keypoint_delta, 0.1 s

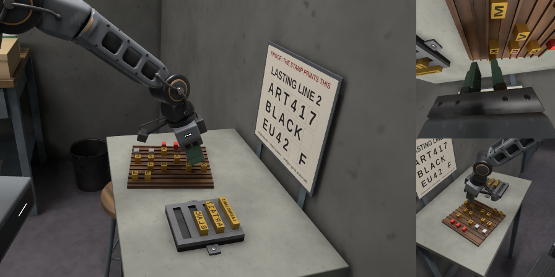R 1 437 762, 35 93 8, -26 1 97, 23. Camera 1369, 4 45 89, 100 -8 0

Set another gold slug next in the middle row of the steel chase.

R492506517504497492516495494
